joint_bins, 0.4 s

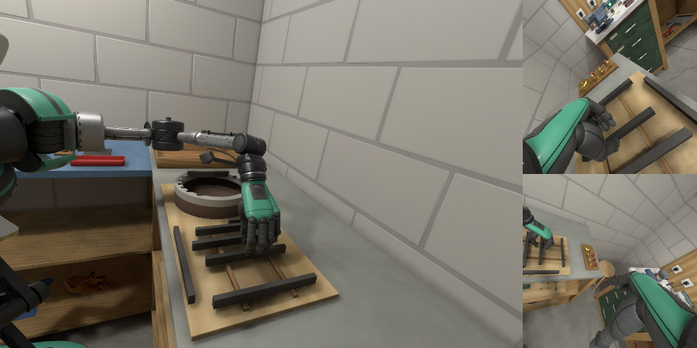R joints 153 40 -84 106 103 -101 67, 422 -87 1193, 0 0 -100, 100 0 0, 96, tips 15 -12 123, 21 106 124, 4 106 125, -13 107 122, -28 104 102. L joints 100 56 -76 82 102 -66 -26, 628 243 909, 0 0 -100, -64 77 0, 21, tips 15 -29 124, 21 -65 126, 4 -65 125, -13 -65 121, -28 -67 109. Torso joints 152. Camera 749 -211 1239, -23 91 -33, 94 30 15

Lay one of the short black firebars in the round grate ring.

128 128 128 128 128 128 128 255 128 128 128 128 128 128 128 128 128 128 128 128 128 128 128 121 130 128 130 126 136 127 54 128 128 128 128 128 128 128 128 128 128 128 128 128 128 128 128
